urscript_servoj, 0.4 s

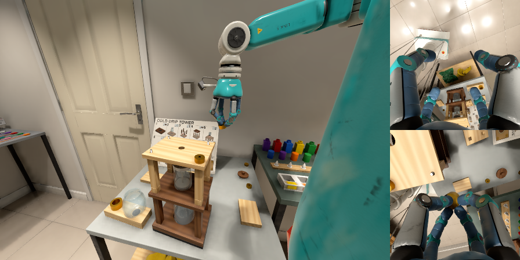R joints 55 105 -62 129 -83 74 -15, 315 -430 371, 1 0 -100, -60 -80 -1, 8, tips 0 -14 120, 14 0 122, 0 8 119, -13 0 122. L joints 75 88 -41 129 -63 104 115, 306 320 528, 1 0 -100, 63 77 0, 77, tips 0 45 123, 45 0 123, 0 -46 123, -46 0 123. Torso joints 591. Base. Head -50 20. Camera 135 -71 486, 61 -72 -34, -77 -64 0
servoj([0.9516, 1.8345, -1.0750, 2.2453, -1.4403, 1.2832, -0.2585]) # right
rq_move(239) # right
set_thumb([0.000, -0.014, 0.120]) # right
set_index([0.014, 0.000, 0.122]) # right
set_middle([0.000, 0.008, 0.119]) # right
set_ring([-0.013, 0.000, 0.122]) # right
servoj([1.3082, 1.5401, -0.7221, 2.2523, -1.0918, 1.8117, 2.0031]) # left
rq_move(98) # left
set_thumb([0.000, 0.045, 0.123]) # left
set_index([0.045, 0.000, 0.123]) # left
set_middle([0.000, -0.046, 0.123]) # left
set_ring([-0.046, 0.000, 0.123]) # left
set_torso([0.591])
set_base([0.000, 0.000, 0.0000])
set_head([-0.8712, 0.3481])

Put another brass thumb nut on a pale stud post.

servoj([1.0719, 1.6700, -1.0874, 2.2130, -1.4492, 1.3966, -0.7432]) # right
rq_move(255) # right
set_thumb([0.000, 0.011, 0.101]) # right
set_index([-0.024, 0.000, 0.086]) # right
set_middle([0.000, -0.025, 0.086]) # right
set_ring([0.024, 0.000, 0.086]) # right
set_base([0.000, 0.000, -0.0004])
